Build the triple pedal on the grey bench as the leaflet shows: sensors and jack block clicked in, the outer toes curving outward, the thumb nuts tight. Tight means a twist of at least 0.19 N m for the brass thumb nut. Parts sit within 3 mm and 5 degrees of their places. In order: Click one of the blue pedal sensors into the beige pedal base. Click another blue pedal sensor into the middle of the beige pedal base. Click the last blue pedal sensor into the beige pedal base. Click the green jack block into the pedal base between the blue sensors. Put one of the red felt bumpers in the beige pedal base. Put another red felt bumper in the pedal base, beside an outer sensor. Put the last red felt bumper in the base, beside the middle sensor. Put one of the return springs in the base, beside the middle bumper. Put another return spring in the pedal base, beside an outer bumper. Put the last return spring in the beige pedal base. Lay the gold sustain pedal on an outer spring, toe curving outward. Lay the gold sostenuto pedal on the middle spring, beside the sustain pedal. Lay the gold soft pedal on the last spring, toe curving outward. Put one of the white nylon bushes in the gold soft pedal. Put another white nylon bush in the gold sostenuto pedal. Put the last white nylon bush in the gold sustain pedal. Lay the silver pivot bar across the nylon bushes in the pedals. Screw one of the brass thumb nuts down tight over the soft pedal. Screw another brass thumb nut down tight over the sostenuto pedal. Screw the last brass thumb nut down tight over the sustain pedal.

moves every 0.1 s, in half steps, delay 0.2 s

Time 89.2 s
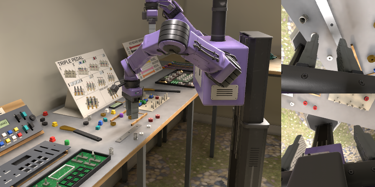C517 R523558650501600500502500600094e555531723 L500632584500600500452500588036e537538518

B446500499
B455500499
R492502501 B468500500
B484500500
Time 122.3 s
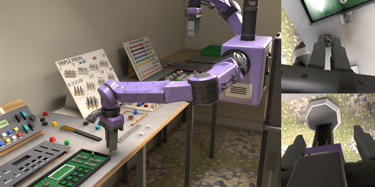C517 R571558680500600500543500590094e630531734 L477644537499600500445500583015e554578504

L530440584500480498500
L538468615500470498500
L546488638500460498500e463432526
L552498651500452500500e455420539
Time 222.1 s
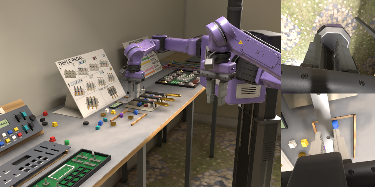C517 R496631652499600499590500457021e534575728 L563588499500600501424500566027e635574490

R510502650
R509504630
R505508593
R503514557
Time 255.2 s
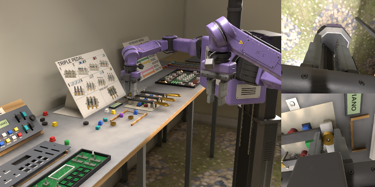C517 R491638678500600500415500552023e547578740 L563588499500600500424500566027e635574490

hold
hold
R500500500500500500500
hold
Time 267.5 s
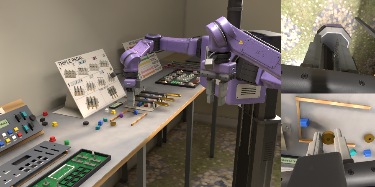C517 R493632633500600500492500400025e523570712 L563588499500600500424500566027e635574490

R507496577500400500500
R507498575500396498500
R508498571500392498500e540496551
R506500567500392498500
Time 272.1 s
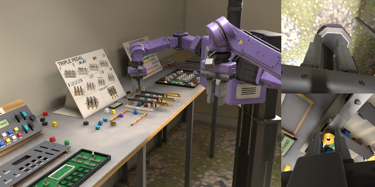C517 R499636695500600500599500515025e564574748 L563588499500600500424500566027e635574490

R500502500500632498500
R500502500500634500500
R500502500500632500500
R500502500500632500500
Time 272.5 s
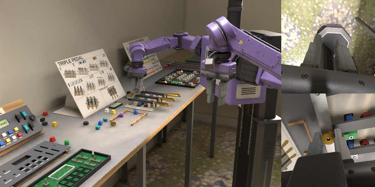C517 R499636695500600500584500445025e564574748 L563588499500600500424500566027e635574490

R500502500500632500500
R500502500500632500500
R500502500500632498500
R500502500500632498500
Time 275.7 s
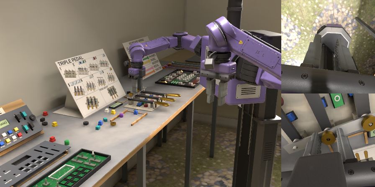C517 R499637695500600500448500415033e563574748 L563588499500600500424500566027e635574490

R500500500500370500500
R500500500498370500500
R500498500498368500500
R500498500498370500500
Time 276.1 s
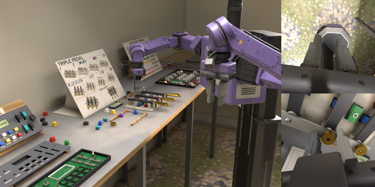C517 R499637695500600500528500404033e563574748 L563588499500600500424500566027e635574490

R502500500500370500500
R502502500500370500500
R500500500500368500500
R498500502500368500500
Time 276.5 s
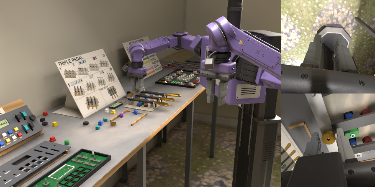C517 R499636695500600500590500456033e563574748 L563588499500600500424500566027e635574490

R500500502500370500500
R500500500500370500500
R500500500498370500500
R500500500500374500500
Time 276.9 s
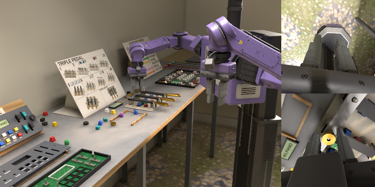C517 R499637695500600500593500536033e563574748 L563588499500600500424500566027e635574490

R500500500500400500500
R500500500500434500481
R500500500500488500500
R500500500500536500500
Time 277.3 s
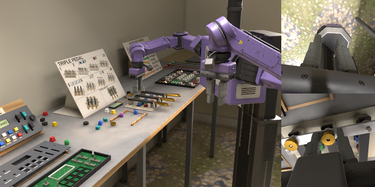C517 R499637695500600500536500593033e563574748 L563588499500600500424500566027e635574490

R500500500500580500500
R500500500500610500500
R500500500500626500500
R500500500500630500500
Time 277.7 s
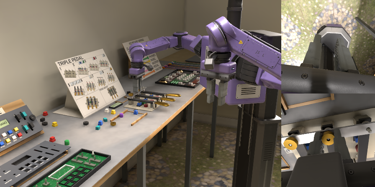C517 R499637695500600500559500581023e563574748 L563588499500600500424500566027e635574490

R500500500500630500500
R500500500500630500500
R500500500500630500500
R500500500500632500500
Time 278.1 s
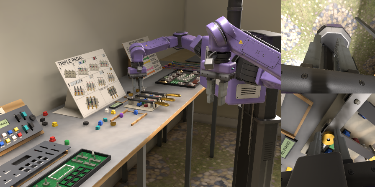C517 R499637695500600500599500512023e563574748 L563588499500600500424500566027e635574490

R500500500500632500500
R500500500500632500500
R500500500500630500500
R500500500500630500500
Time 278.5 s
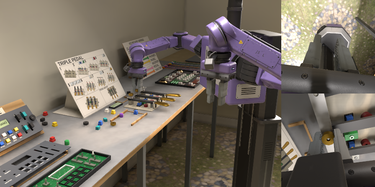C517 R499637695500600500576500435023e563574748 L563588499500600500424500566027e635574490

R498500500500630500500
R498500500500632500500
R498500500500632500500
R498500502500630500500
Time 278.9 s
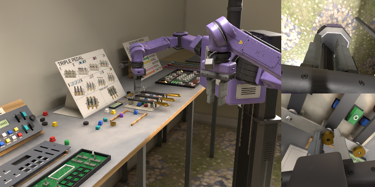C517 R499637695500600500504500400023e563574748 L563588499500600500424500566027e635574490

R498500502500630500500
R500500502500630500500
R500500502500632500500
R500500502500632500500
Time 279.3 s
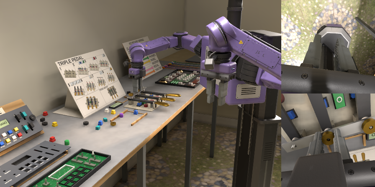C517 R499637694500600500429500430023e564574748 L563588499500600500424500566027e635574490

R500500502500632500500
R500500502500630500500
R500500502500630500500
R500500502500626500500
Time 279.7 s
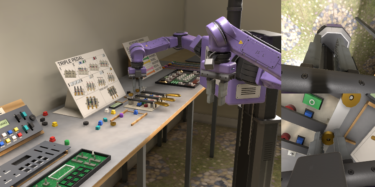C517 R499637694500600500400500505023e564574748 L563588499500600500424500566027e635574490

R500500502500600498500
R500500502500568498500
R500500502500536500500
hold
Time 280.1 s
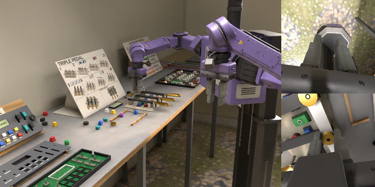C517 R499637694500600500428500570023e563574748 L563588499500600500424500566027e635574490

hold
hold
R500500502500476500510
R500500502500450500500
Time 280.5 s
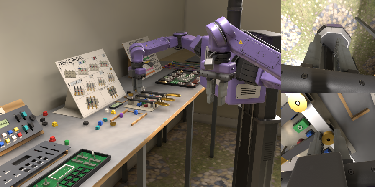C517 R499637694500600500436500577023e563574748 L563588499500600500424500566027e635574490

R502500500500414500500
R502500500500390500500
R500500500500374500500
R500500500500370500500
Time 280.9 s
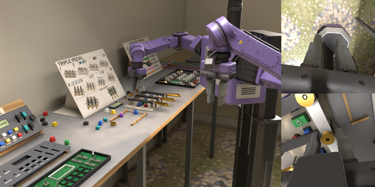C517 R499637695500600500418500557033e564574748 L563588500500600500425500566027e635574490

R500500500500368500500
R500498500500368500500
R500498500500368500500
R500500500500370500500
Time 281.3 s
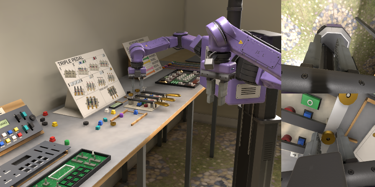C517 R499637695500600500405500470033e563574748 L563588499500600500424500566027e635574490

R500500500500370500500
R500500500500370500500
R500500500500368500500
R500500500500368500500
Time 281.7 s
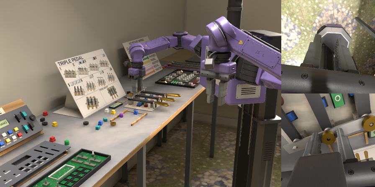C517 R499637695500600500448500414033e563573748 L563588499500600500424500566027e635574490

R500500500498370500500
R500500500498370500500
R500500500498370500500
R500500500500368502500
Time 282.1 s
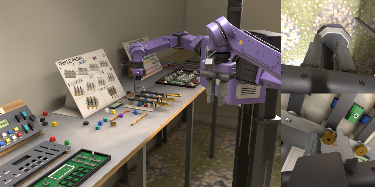C517 R499637695500600500538500408033e563573748 L563588499500600500424500566027e635574490

R500500500500368500500
R500500500500370500500
R500500500500370500500
R500500500500370500500
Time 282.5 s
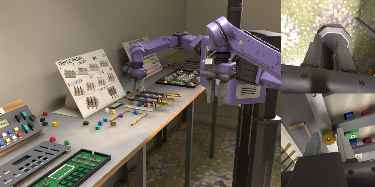C517 R499637695500600500590500457033e563573748 L563588499500600500424500566027e635574490

R500500500500368500500
R500500500500368500500
R500500500500370500500
R500498500500374500500
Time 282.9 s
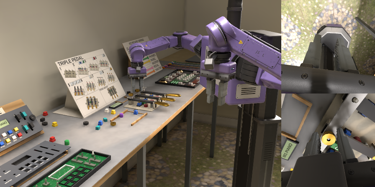C517 R499637695500600500589500546033e563573748 L563588499500600500424500566027e635574490

R500500500500400498500
R502500500500436498481
R502502500500488500500
R500500500500534500500
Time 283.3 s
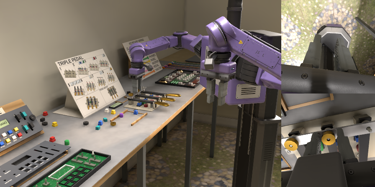C517 R499637695500600500536500593033e563573748 L563588499500600500424500566027e635574490

R500500500500580500500
R500500500500610500500
R500500500500626500500
R500500500500630500500
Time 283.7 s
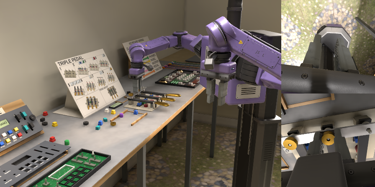C517 R499637695500600500550500586024e563573748 L563588499500600500424500566027e635574490

R500500500500632500500
R500500500500632500500
R500500500500632500500
R500500500500632500500
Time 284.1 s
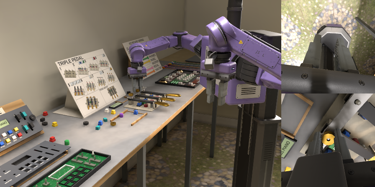C517 R499637695500600500597500524024e563573748 L563588499500600500424500566027e635574490

R500500500500632500500
R500500500500632500500
R500500500502632500500
R500500500502634500500
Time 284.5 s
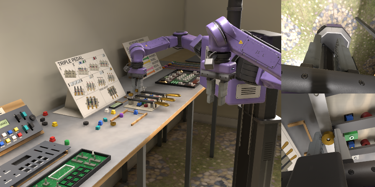C517 R499637695500600500583500444024e563573748 L563588499500600500424500566027e635574490

R500500500500634500500
R500500500500632500500
R500500500500632500500
R500500500500632500500
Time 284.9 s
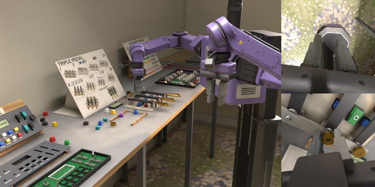C517 R499637695500600500515500401024e563573748 L563588499500600500424500566027e635574490

R500500502500632500500
R500500500500632500500
R500500500500634500500
R500500500500634500500
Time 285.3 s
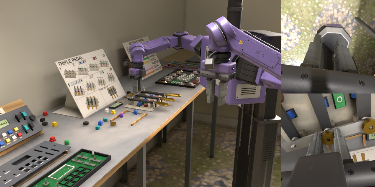C517 R499637695500600500430500429025e564573748 L563588499500600500424500566027e635574490

R500500500500632498500
R500500500500630498500
R500500500500632498500
R500500500500628500500
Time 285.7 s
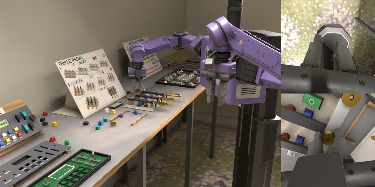C517 R499637695500600500400500494025e564573748 L563588499500600500424500566027e635574490

R500500500500602500500
R500500500500570500500
R500500500500536500500
R500500500500516500500
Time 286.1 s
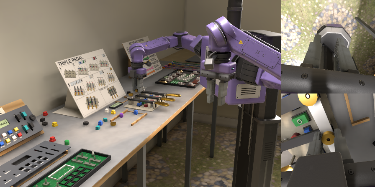C517 R499637695500600500424500565025e563573748 L563588499500600500424500566027e635574490

hold
hold
hold
R500500500500478500510
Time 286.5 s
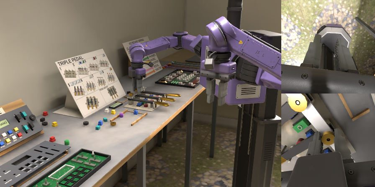C517 R499637695500600500436500577025e563573748 L563588499500600500424500566027e635574490

R500500500500450500508
R500500500500414500500
R500498502500390500500
R500498500500376500500
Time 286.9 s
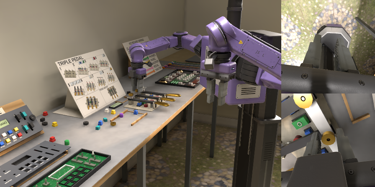C517 R499637695500600500418500557033e563573748 L563588499500600500424500566027e635574490

R500500500500370500500
R500502500500368500500
R500500500500368500500
R500500500500370500500
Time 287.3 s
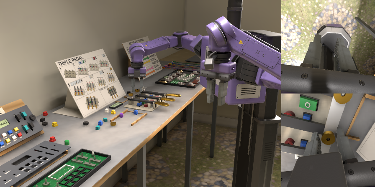C517 R499637695500600500402500480033e563573748 L563588499500600500424500566027e635574490

R500498500500370500500
R500500500500370500500
R500500500500368500500
R500500500500368500500
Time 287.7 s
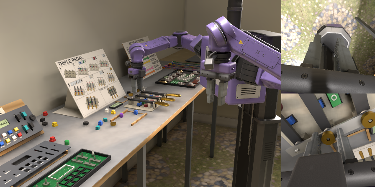C517 R499637695500600500440500420033e563573748 L563588499500600500424500566027e635574490

R500500500498368500500
R500500500498370500500
R500500500498370500500
R500500500500370500500
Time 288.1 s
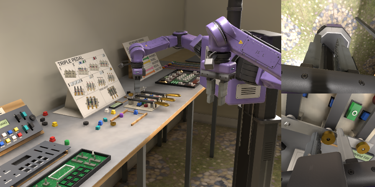C517 R499637695500600500519500402033e563572748 L563588499500600500424500566027e635574490

R500500500500368502500
R500500500500368502500
R502500500500368500500
R502500502500370500500
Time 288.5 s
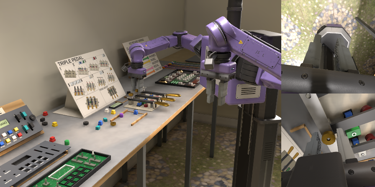C517 R499637694500600500590500457033e563573748 L563588499500600500424500566027e635574490

R500500500500370498500
R500498500500370500500
R500498500500368500500
R500500500500368500500
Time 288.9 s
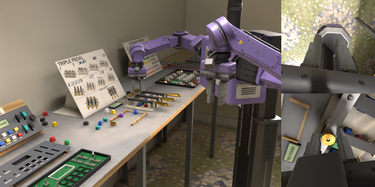C517 R499637695500600500596500528033e563573748 L563588499500600500424500566027e635574490

R500500500500374500500e498502502
R500500500500400500500
R500502500500436500481
R500502500500488500500
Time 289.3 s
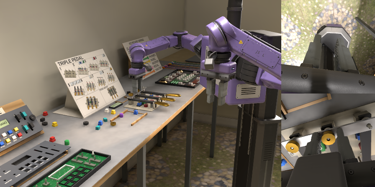C517 R499637695500600500546500589033e563572748 L563588499500600500424500566027e635574490

R500502500500534498500
R500502500500580498500
R500500502500610500500
R500500500500626500500
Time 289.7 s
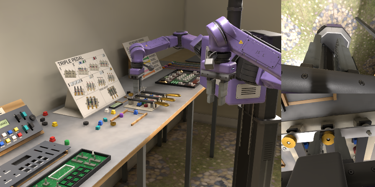C517 R499637695500600500550500587023e563572748 L563588499500600500424500566027e635574490

R500500500500634500500
R500500500500634500500
R500500500500634500500
R500500500500632500500
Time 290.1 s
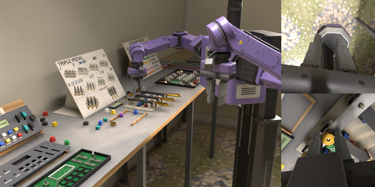C517 R499637695500600500594500534025e563573748 L563588499500600500424500566027e635574490

R500500500500632500500
R500500500502632500500
R500500500502632500500
R500500500500632500500
